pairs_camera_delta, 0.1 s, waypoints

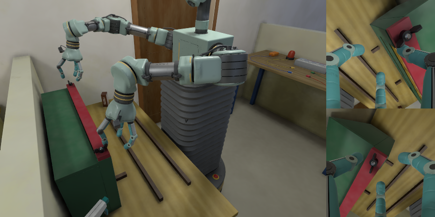R -484 -172 1019, -22 88 41, 82 -6 56, 67, tips 0 -41 147, 36 21 147, -36 21 146. L -155 106 649, -22 88 41, -83 5 -56, 62, tips 0 39 147, 34 -19 147, -34 -20 147. Base. Camera 764, 0 -84 -55

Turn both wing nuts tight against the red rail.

R: position x=+0 y=+0 z=+0 rotation rx=+0.0 ry=+0.0 rz=+0.0 thumb thumb_x=+0 thumb_y=+0 thumb_z=+0 index index_x=+0 index_y=+0 index_z=+0 middle middle_x=+0 middle_y=+0 middle_z=+0 | L: position x=+11 y=+4 z=-6 rotation rx=+0.1 ry=+0.0 rz=-0.1 grip=-1 thumb thumb_x=+0 thumb_y=-1 thumb_z=+0 index index_x=+0 index_y=+1 index_z=+0 middle middle_x=+0 middle_y=+0 middle_z=+0 | base forward=+0 left=+0 turn_left=-0.1
